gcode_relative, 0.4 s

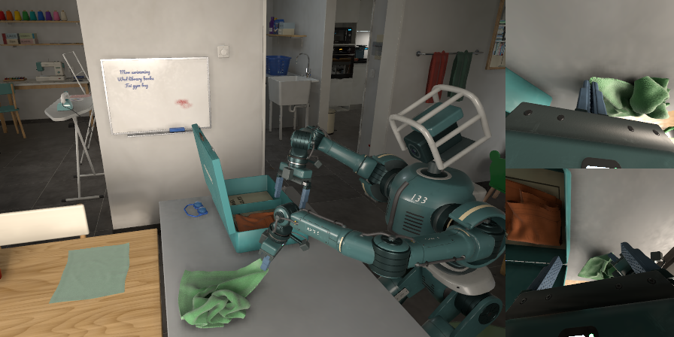R 453 -159 1004, 20 9 -98, -41 91 0, 110. L 575 -32 849, 24 -21 -95, 68 74 1, 3. Base. Camera 857 884 1550, -24 -90 -36, -97 26 0

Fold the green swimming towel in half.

T2 G91 G1 X-60.7 Y21.1 Z11.0 A2.8 B3.3 C2.4 S1.4
